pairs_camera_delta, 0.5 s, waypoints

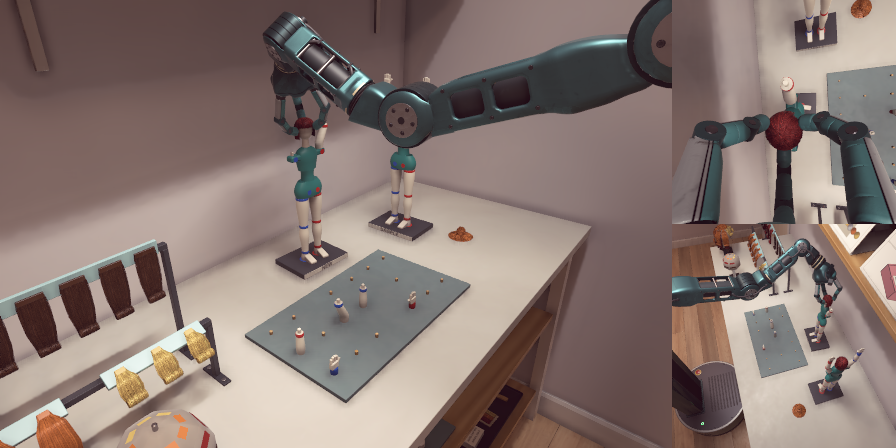R -70 -222 1019, 14 64 75, 25 71 -66, 38, tips 0 -27 151, 24 14 151, -24 14 151. Base. Camera 596, -2 -90 -44

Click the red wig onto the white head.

position x=+0 y=+7 z=+3 rotation rx=-0.5 ry=+0.1 rz=-0.3 grip=-15 thumb thumb_x=+0 thumb_y=+18 thumb_z=-8 index index_x=-25 index_y=-13 index_z=-13 middle middle_x=+25 middle_y=-15 middle_z=-15 | base forward=+0 left=+0 turn_left=+0.0
